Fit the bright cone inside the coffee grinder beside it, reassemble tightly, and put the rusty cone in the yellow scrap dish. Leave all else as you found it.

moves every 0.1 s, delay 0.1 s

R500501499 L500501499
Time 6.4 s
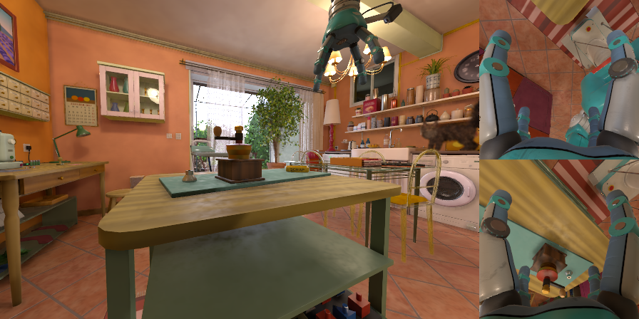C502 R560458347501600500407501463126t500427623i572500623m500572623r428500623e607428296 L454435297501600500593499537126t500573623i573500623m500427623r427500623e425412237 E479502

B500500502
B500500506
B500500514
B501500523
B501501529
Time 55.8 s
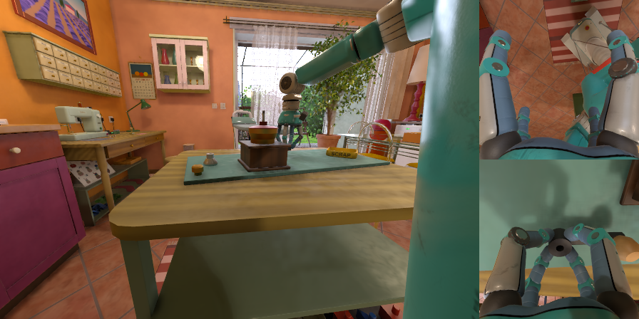C514 R547526402501600500416501554020t500483622i518500622m500517623r484500623e584455343 L430432270501600500570500571126t500573623i573500623m500427623r427500623e422415207 E455514

R501509500i477501487r524501486
R500513499i477501487m499476486r524501486
R500513499i477501487m499476486r524501486
R500510499t500516491i476501485m499475484r525501484
R501507500t500518489i473501482m499472481r528501481
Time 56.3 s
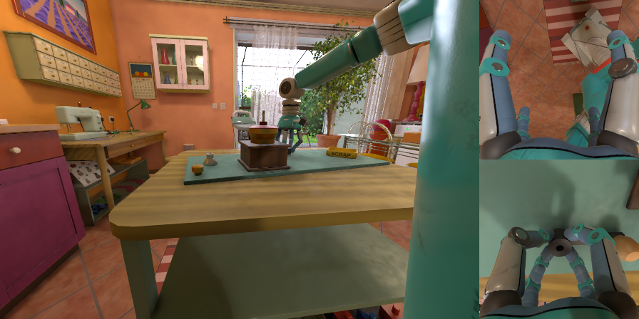C514 R547531402501600500416501554020t500483622i518500622m500517623r484500623e583457344 L430432270501600500570500571126t500573623i573500623m500427623r427500623e422415207 E455514

Rt500520487i470501479m499469478r531501478
Rt500521487i469501479m499469478r532501477
Ri470501479m499469478r532501477
Ri470501479m499469478r532501477
Rt500516491i476501486m499475485r526501484
R500501500500499499500t500506497i491500496m500491496r510500496
Rt500499500i501500500m500501500r499500500
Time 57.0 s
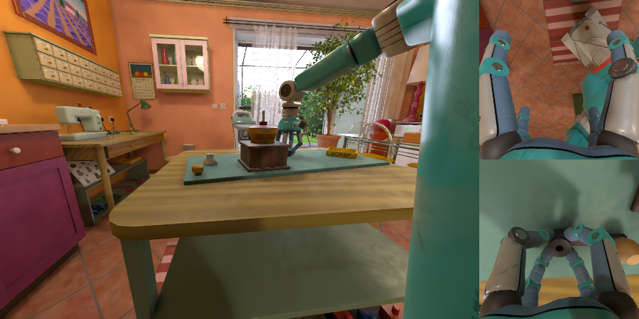C514 R547532402501600500415501553021t500483622i518500622m500517622r484500623e583457344 L430432270501600500570500571126t500573623i573500623m500427623r427500623e422415207 E455514

R500500500t500498500i502500500m500502500r498500500
R500499499t500497500i503500500m500503500r497500500
R500494499t500497500i503500500m500503500r497500500
R501486499t500488500i512500500m500513500r486500499
R501473500t500480501i520500501m500520501r479500500
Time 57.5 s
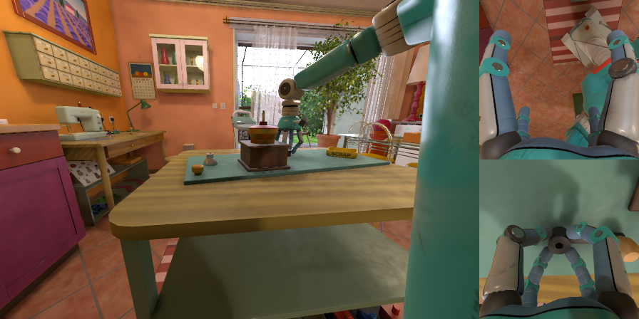C514 R547529402502600500415501553033t500476623i523500623m500523623r478500623e584456344 L430432270501600500570500571126t500573623i573500623m500427623r427500623e422415207 E455514

R500462499t500474500i526500500m500526500r473500500
R497453495t500473500i528500500m500528500r472500500
R493450490
R486451484
R480455477
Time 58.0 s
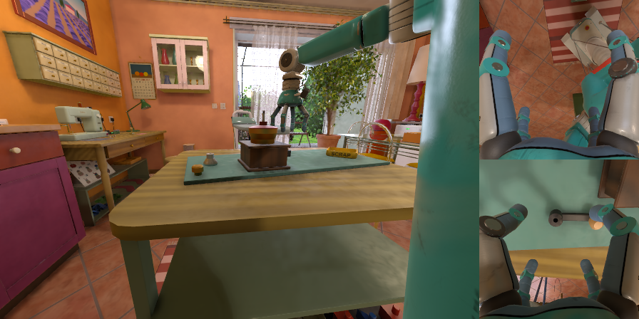C514 R543505398501600500415501553099t500443623i556500623m500555623r445500623e586452341 L430432270501600500570500571126t500573623i573500623m500427623r427500623e422415207 E455514

R475462471r498500500
R471469466
R468476463m500501500r499500500e495488497
R466482461e492487498
R467489463e491489499
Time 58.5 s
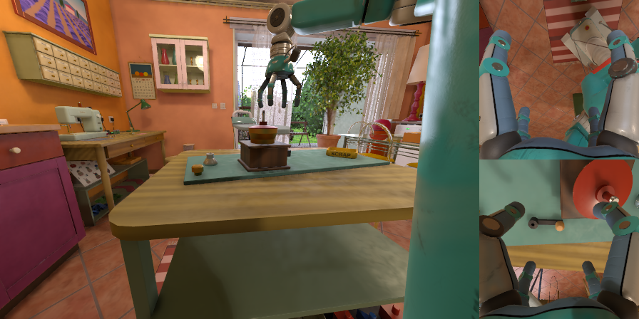C514 R528488381502600501415501553101t500442623i557500623m500557623r443500623e585446339 L430432270501600500570500571126t500573623i573500623m500427623r427500623e422415207 E455514

R471496467
R481504478
R491509488
R497508495
hold
